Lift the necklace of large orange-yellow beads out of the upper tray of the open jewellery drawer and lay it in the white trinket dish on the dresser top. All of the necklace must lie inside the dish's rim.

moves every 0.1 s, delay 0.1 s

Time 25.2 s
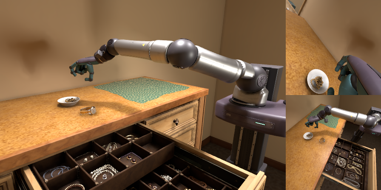C516 R425548479466594506408465516028t516517607i516577608m506543574r490540566l478540559e534512417

hold
hold
hold
R503498500
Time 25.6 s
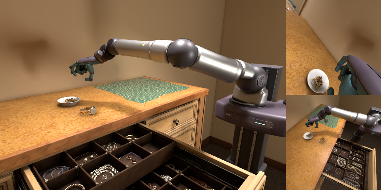C516 R425548479466594506407466516028t516517607i516577608m506543574r490540566l478540559e535512416

hold
hold
hold
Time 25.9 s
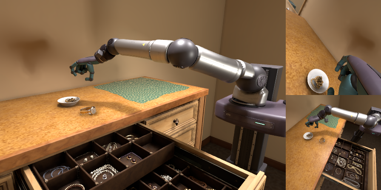C516 R425547479466594505407466516028t516517607i516577608m506543574r490540566l478540559e535511416

hold
hold
hold
hold
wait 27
done
